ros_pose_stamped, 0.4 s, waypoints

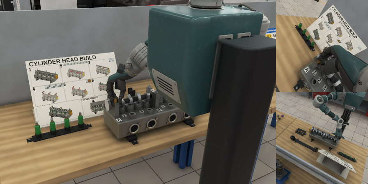R 444 46 174, 0 1 -100, 90 44 1, 13, tips 15 34 125, 25 65 126, 6 58 125, -10 40 66, -21 39 60. Base. Camera -426 442 640, 79 -45 -42, -48 -88 3
pose: {position: {x: 0.4441, y: 0.0456, z: 0.1741}, orientation: {x: -0.531, y: -0.847, z: -0.006, w: 0.004}}
gripper: {position: 0.0126}
thumb: {thumb_x: 0.0147, thumb_y: 0.0339, thumb_z: 0.1246}
index: {index_x: 0.0246, index_y: 0.0653, index_z: 0.1262}
middle: {middle_x: 0.0063, middle_y: 0.0577, middle_z: 0.1250}
ring: {ring_x: -0.0097, ring_y: 0.0399, ring_z: 0.0660}
little: {little_x: -0.0211, little_y: 0.0390, little_z: 0.0595}
base: {forward: 0.0000, left: 0.0000, turn_left: 0.000}

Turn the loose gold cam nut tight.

pose: {position: {x: 0.4453, y: 0.0460, z: 0.1726}, orientation: {x: -0.801, y: -0.598, z: -0.003, w: 0.003}}
gripper: {position: 0.0000}
thumb: {thumb_x: 0.0168, thumb_y: 0.0476, thumb_z: 0.1200}
index: {index_x: 0.0229, index_y: 0.0558, index_z: 0.1232}
middle: {middle_x: 0.0062, middle_y: 0.0515, middle_z: 0.1224}
ring: {ring_x: -0.0097, ring_y: 0.0399, ring_z: 0.0640}
little: {little_x: -0.0211, little_y: 0.0390, little_z: 0.0575}
base: {forward: -0.0001, left: 0.0001, turn_left: 0.001}
